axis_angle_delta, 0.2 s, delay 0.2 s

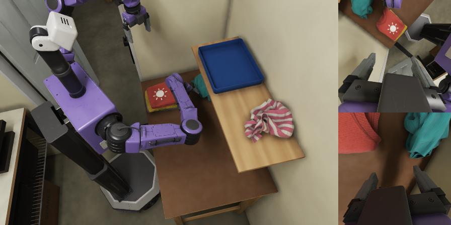R 551 -130 114, 39 -19 -90, 92 3 39, 92. L 428 88 530, 0 -1 -100, -100 -4 0, 94. Base. Camera 30 -701 1223, 28 45 -85, 77 -64 -8

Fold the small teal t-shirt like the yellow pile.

right position: 3.4 -4.2 -1.2; rotation: 0.17 -0.56 -0.81 18.1
base: 0.0 0.0 0.0
